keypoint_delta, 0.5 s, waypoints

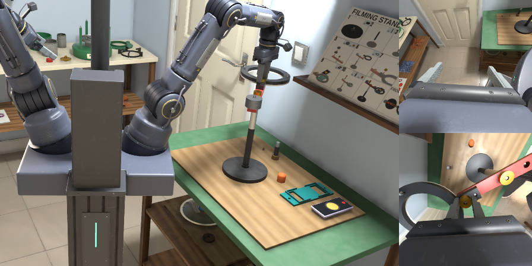R 298 569 1687, 0 100 0, -63 0 -78, 29. L -503 523 1653, 54 64 55, 57 20 -80, 110. Base. Camera 1717, 4 44 90, 99 -10 0

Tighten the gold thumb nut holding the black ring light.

R500500499508501508491501494 L500500499499500501499500501 B500500500
